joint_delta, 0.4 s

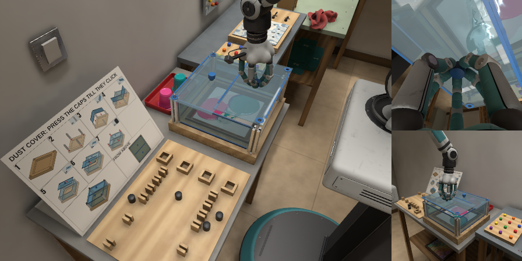R joints 18 22 123 -4 44 75, 431 -136 195, -16 0 -99, 1 -100 0, 19, tips 0 -16 146, 18 -4 147, 11 16 146, -10 15 146, -16 -4 146. Torso joints 781. Base. Camera 239 626 777, 33 -59 -73, -87 -49 0

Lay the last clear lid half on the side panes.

R498524501498475504485t500525483i466513472m481471475r522474475l527511480 B500500500
